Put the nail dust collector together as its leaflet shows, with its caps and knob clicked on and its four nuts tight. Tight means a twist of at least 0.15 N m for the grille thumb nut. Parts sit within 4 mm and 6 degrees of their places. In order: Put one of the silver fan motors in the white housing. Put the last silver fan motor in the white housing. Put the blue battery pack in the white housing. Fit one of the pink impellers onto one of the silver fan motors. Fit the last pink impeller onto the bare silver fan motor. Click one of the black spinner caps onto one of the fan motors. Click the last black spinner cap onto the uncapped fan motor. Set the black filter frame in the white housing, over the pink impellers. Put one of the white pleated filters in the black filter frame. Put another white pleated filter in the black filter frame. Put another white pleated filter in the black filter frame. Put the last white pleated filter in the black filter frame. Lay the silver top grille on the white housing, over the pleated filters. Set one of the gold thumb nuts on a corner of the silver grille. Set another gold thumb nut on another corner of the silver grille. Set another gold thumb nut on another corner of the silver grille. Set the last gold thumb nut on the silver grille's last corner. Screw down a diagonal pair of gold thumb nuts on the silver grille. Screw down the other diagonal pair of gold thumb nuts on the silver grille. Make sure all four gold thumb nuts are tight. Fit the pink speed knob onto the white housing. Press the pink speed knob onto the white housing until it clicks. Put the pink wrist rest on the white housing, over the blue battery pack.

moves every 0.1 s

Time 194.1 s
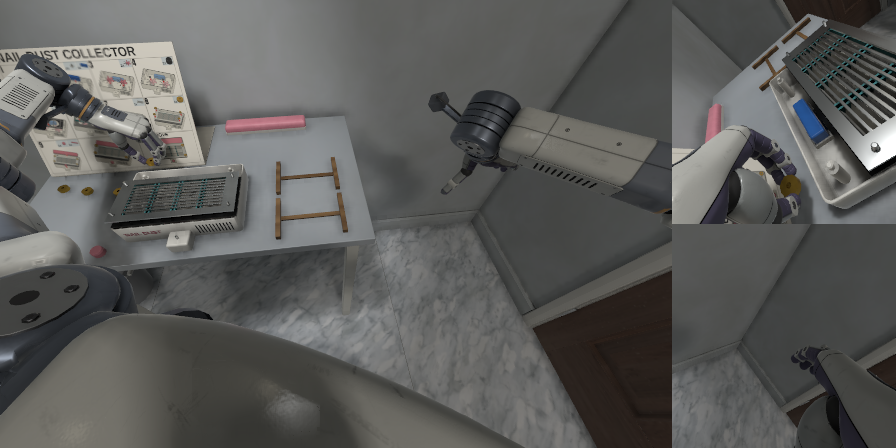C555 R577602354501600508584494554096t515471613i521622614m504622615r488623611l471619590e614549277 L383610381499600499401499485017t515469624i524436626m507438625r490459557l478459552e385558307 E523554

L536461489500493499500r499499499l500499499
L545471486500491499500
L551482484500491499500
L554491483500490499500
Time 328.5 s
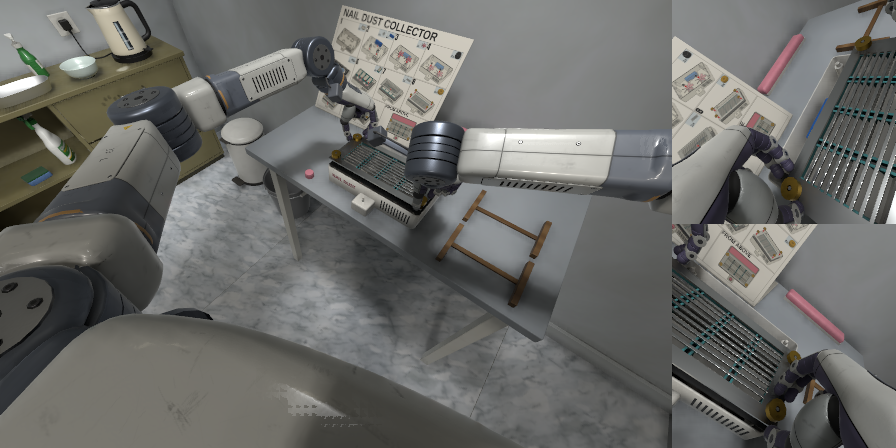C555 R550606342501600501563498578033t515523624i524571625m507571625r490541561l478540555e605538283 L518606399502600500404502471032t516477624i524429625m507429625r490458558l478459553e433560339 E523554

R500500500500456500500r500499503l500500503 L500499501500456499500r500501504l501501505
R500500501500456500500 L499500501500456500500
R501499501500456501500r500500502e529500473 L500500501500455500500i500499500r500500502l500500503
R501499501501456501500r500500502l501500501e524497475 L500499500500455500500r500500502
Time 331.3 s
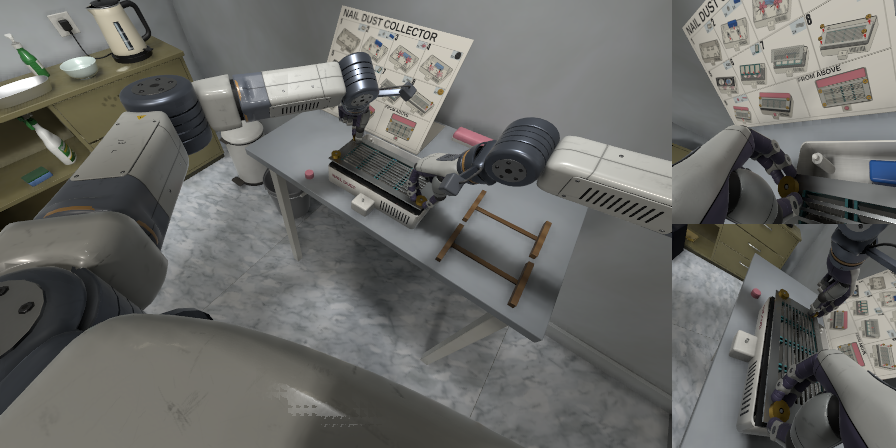C555 R550607342499600501454498589016t515531624i524561625m506564626r491540559l479539553e624550265 L518607399500600502488502401016t516469624i524439625m506437625r490460558l479460553e439557340 E523554

R501499500500547500500t500503499i499497499m500494498r500501498l500501498e491515511 L499499502501547499500t497492498i499503499m500505498e468500493
R501500500500547500500t500502499i499498499m500495498 L499499502501547499500t497492498i500502500r499499499l500499499e475496494
R501500499500546500500t499500499m500496498r499502500l500501500 L499499502501545499500m500504499l500499499
R501500498499544499500t499500500i499498499r499501501l500500501 L499499502501544499500r500498499
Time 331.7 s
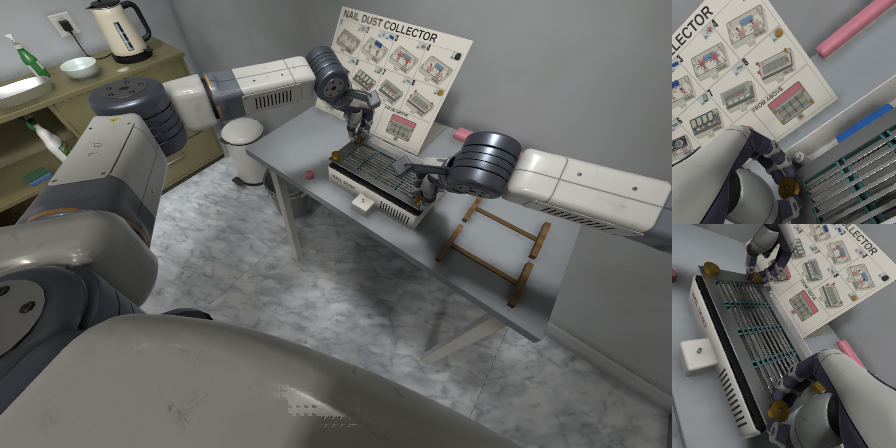C555 R550607342499600503514498599019t515530623i524562625m506564626r490542558l478541552e619555271 L518607399501600501432502426017t516470624i524439625m506437625r490459556l478459551e430557338 E523554

R500500498499543499500t499503499i499496499m500494497l500500502 L499499501500543499500t497492498
R501501499499543499500t500507498i499493498m500492496l500500501e468501528 L500499501500543499500t497494498i499501499m500503498
R501501499499543499500t501510497i499491497m500490496r500501499l500501499 L500500501500543499500t497495499i499500500m500503499
R501500499498546499500t501511498r500501498e464490527 L500500502501546499500t497496499m500502499r499500501
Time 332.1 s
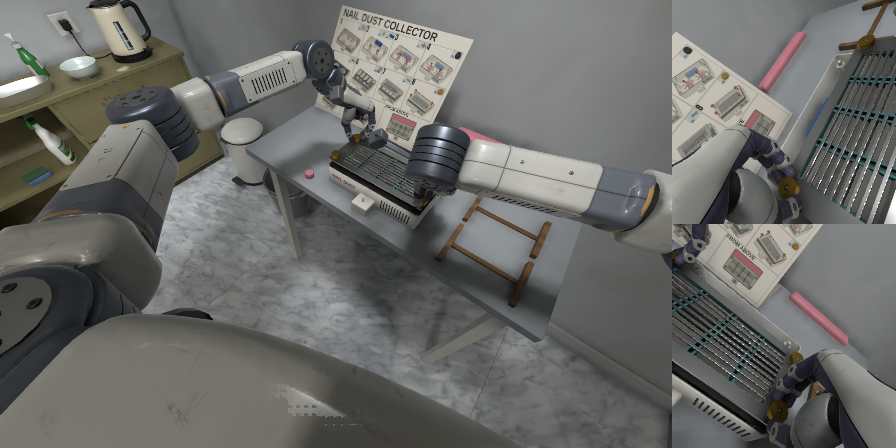C555 R550607342500600502566498575017t515530623i524561625m507563625r490542558l478541553e608555281 L518607399502600500403502475018t516470624i523438625m507437625r490457556l478458551e433560339 E523554

R500500499498548500500t501512497m499491497e461479527 L500500502501548500500t497493498i500501500m500503499l500500501
R500501499499546500500i498493498l500500499e461470523 L500501502501546501500i500502499
R499502499499540500500t500510497i498494498m499493497e465473518 L500501502500541501500r500500499
R499502498498530500500t500508498i498495499r500501499e475480511 L500501502500531501500t496494498l500500499
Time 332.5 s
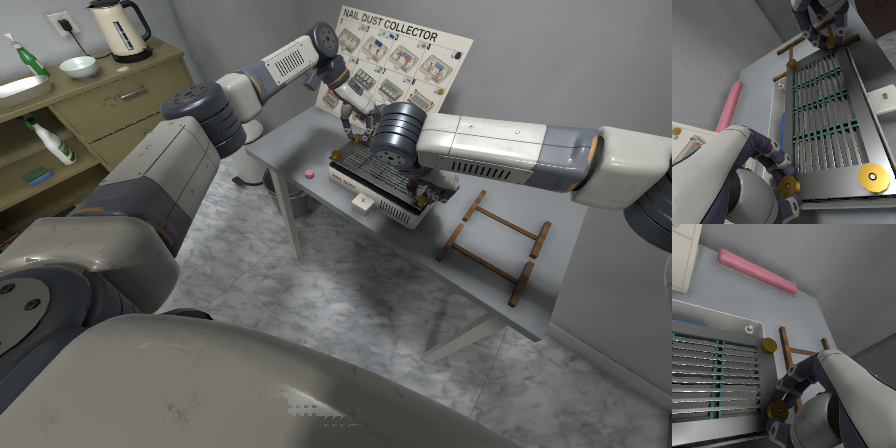C555 R550607343501600502595499531017t516531624i524561625m506563625r490543557l478542551e594546290 L517607399501600500404501528018t516470624i524437625m507437625r490457557l478458552e452560341 E523554

R499501498498516500500t500506499i499495499m500494498 L500501501500516501500t496492498i499504499m499505498
L500501501t496490497
Rt499505499i499495499m500495498 Lt497489497i499505499m500505498r500499500
R499502499t499504499i499496499m500496498 Lt497489497m500506498
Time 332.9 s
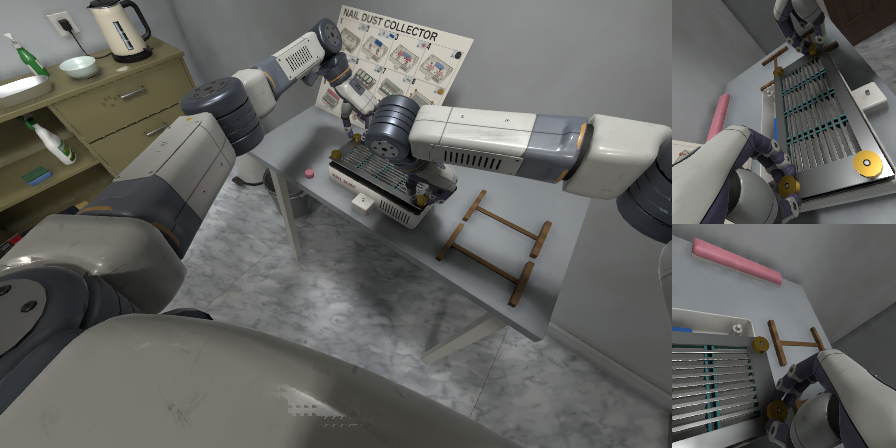C555 R550606343501600501599499517018t516530624i524562626m507563625r490543556l478541551e591544291 L517607399500600500409500541017t516469624i523437625m506437625r490457556l478458551e460558341 E523554

R499502499499498501500t499503499i499497499m500497499 L501501501500499500500t497491498m500505499
R500501499500487500500t500501500i500499500m500499500e506486496 L501500502500488499500t499497499i500502499m500502499r500501500
R501499499500475500500t500499500i500501500m500501500e514478491 L501499502500475498500t500501500i500499500m500499500
R501498499500462499500t500497500i500503500m500503500 L500498502500463498500t500502500i500496500m500496500
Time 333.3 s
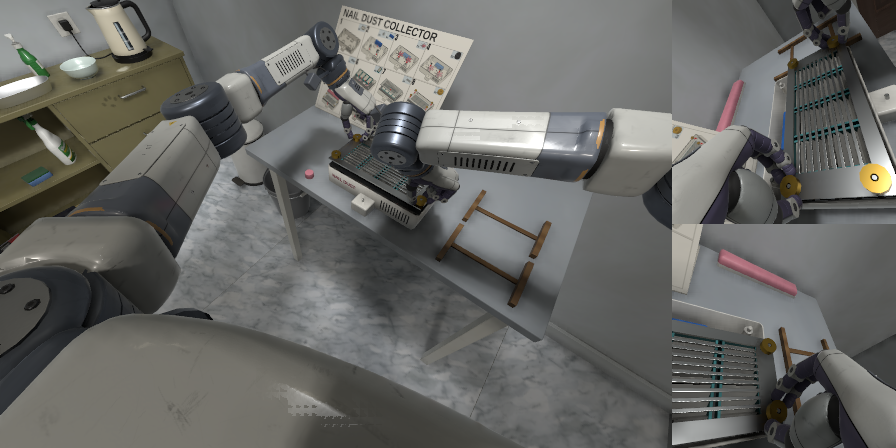C555 R550606342501600501593499537020t517528624i524563626m507564626r490543556l478541551e593539290 L517607399501600500402501521020t516471624i524436625m507436625r490458556l478458551e452560341 E523554

R501498499499453499500t499496500i500505500m500505500 L501497500500454498500t500504500i500495500m499495500
R501498499499451499500t499492500i500509500m500508500r500500503l500500502 L502497499500451498500t500507500i499493500m500493500r500501502l500501501
R501499499500453500500t499495500i500507500r500498506l500500503 L502497499500453498500i500494500m500495500r500502506l501502505
R500500500500456501500t499498500m500503500r500496505l501499503 L501499500500456498500i500497500r500500505l501501504
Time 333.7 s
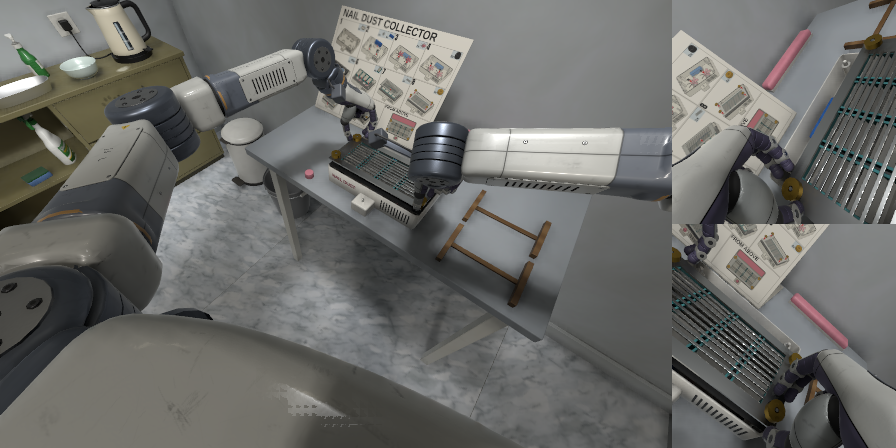C555 R550606342502600501558498581034t516522624i524571626m507571625r490543559l478541553e605536282 L518606399502600501406502466033t516477624i523429625m506429625r490459558l478460552e433560339 E523554

R500500500500457501500r500498505l501498505e532500474 L500500501500457499500r500501503l501501503
R500500501500457501500i499500500r500500503l501499503 L500500501500456499500r500500502l501502503
R501499501501456501500r500501503l500500503e527500474 L500499501500455500500r500500502
R501499501501457501500r500500502l500500502 L500499500500456500500r500500502
